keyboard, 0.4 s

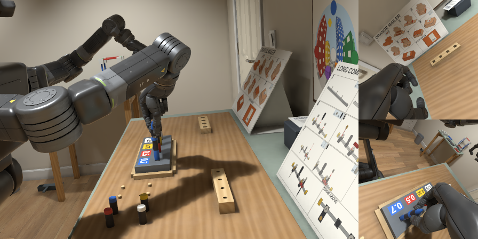R -90 244 905, 0 100 0, -50 0 87, 3, tips 15 34 125, 15 60 126, 7 44 64, -10 42 58, -22 41 53. L -142 157 1413, 0 100 0, -100 0 0, 15, tips 17 -26 107, 17 -68 108, 6 -43 74, -9 -40 66, -21 -39 59. Base. Camera 371, -2 24 97, 100 10 0

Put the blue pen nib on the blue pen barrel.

R> r2 x3 L> x1
